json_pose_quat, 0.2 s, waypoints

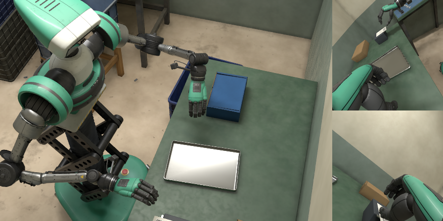R 482 -301 990, 77 2 -64, 64 4 77, 30, tips 15 24 124, 21 69 125, 4 69 125, -12 70 122, -28 72 109. L 476 158 983, 0 -1 -100, -31 95 -1, 49, tips 15 -15 124, 21 -79 126, 4 -79 125, -12 -80 121, -27 -82 109. Base. Camera 859 -979 2409, -26 58 -77, 92 38 -3
{"right": {"position": [0.482, -0.301, 0.990], "rotation": [0.298, 0.624, 0.657, 0.300], "gripper": 0.030, "thumb": [0.015, 0.024, 0.124], "index": [0.021, 0.069, 0.125], "middle": [0.004, 0.069, 0.125], "ring": [-0.012, 0.070, 0.122], "little": [-0.028, 0.072, 0.109]}, "left": {"position": [0.476, 0.158, 0.983], "rotation": [0.000, -0.155, 0.988, -0.003], "gripper": 0.049, "thumb": [0.015, -0.015, 0.124], "index": [0.021, -0.079, 0.126], "middle": [0.004, -0.079, 0.125], "ring": [-0.012, -0.080, 0.121], "little": [-0.027, -0.082, 0.109]}, "base": [0.000, 0.000, 0.000]}

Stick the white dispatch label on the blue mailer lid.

{"right": {"position": [0.481, -0.301, 0.990], "rotation": [0.293, 0.625, 0.660, 0.298], "thumb": [0.015, 0.025, 0.124], "ring": [-0.012, 0.071, 0.122]}, "left": {"position": [0.475, 0.157, 0.983], "rotation": [0.003, -0.149, 0.989, -0.007], "gripper": 0.050, "middle": [0.004, -0.080, 0.126]}, "base": [-0.016, -0.065, 0.002]}
